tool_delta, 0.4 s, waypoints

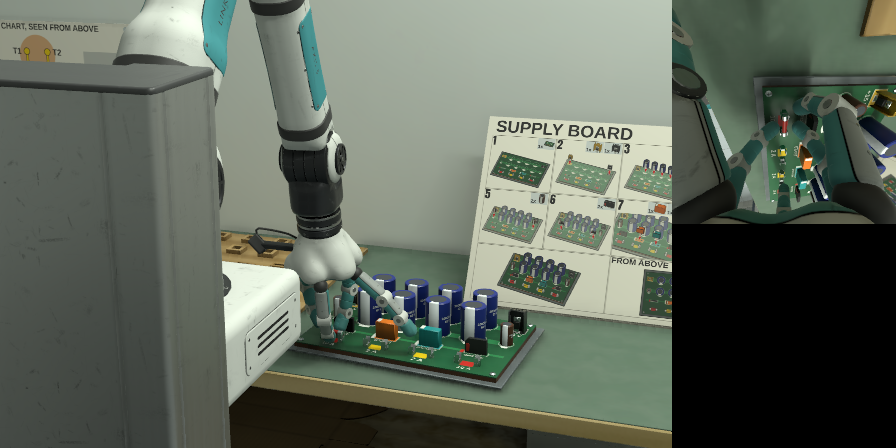R -15 573 1371, 7 99 14, 97 -10 21, 158, tips 0 -126 121, 29 -10 146, 11 15 150, -69 95 129, -13 -4 147. Base. Camera 607, 0 30 96, 100 1 0

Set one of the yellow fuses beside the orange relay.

R505501481500500500496t500503503i500500500m498497497r500500501l500499500 B500500500
